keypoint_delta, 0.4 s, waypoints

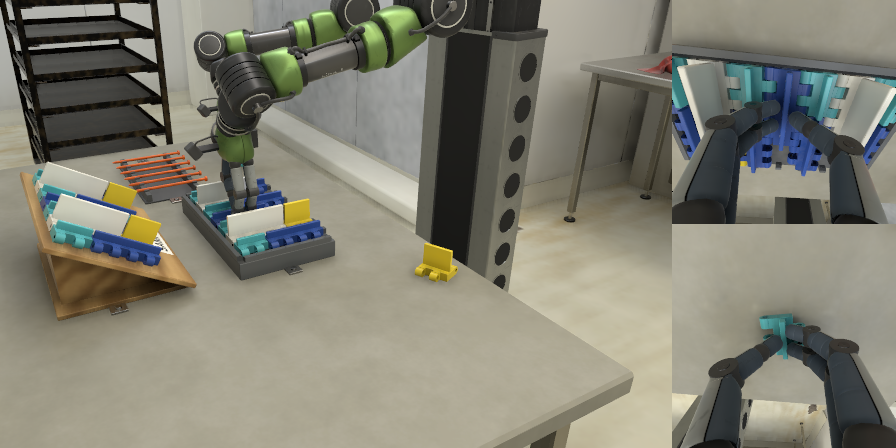R -233 452 1357, 0 100 1, -69 -1 73, 2, tips 0 -10 144, 12 10 146, -12 9 146. L -169 421 975, 1 100 0, -50 1 86, 10, tips 0 14 144, 12 -13 146, -12 -13 146. Base. Camera 482, 0 42 91, 100 -1 0

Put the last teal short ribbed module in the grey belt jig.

R504457489497500503503500496t500506498i500497499m500495498 L503475499494500511506500490t500506502i500493501m500494501 B500500500
